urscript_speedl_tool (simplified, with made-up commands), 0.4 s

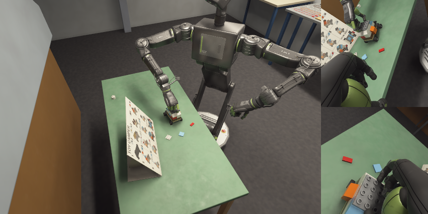R 47 930 937, 7 100 5, 44 2 -90, 36, tips 16 12 111, 15 81 111, 6 43 70, -10 41 62, -22 40 56. L 403 832 763, 0 100 1, 90 1 -44, 25, tips 16 -19 124, 15 -74 125, 6 -44 74, -10 -40 66, -22 -39 59. Base. Camera 1773, -3 69 72, 100 5 0

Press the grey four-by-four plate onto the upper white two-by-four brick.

right: speedl(in_tool([-0.002, -0.001, -0.004, 0.00, 0.00, 0.00]), a=5)
right: rq_move(163)
right: set_thumb([0.000, -0.015, 0.003])
right: set_index([-0.003, 0.014, 0.004])
right: set_middle([0.000, 0.000, 0.000])
right: set_ring([0.000, 0.000, 0.000])
right: set_little([0.000, 0.000, 0.000])
left: speedl(in_tool([0.000, 0.000, 0.000, 0.00, 0.00, 0.00]), a=5)
left: rq_move(190)
left: set_thumb([0.000, 0.000, 0.000])
left: set_index([0.000, 0.000, 0.000])
left: set_middle([0.000, 0.000, 0.000])
left: set_ring([0.000, 0.000, 0.000])
left: set_little([0.000, 0.000, 0.000])
set_base([0.000, 0.000, 0.000])
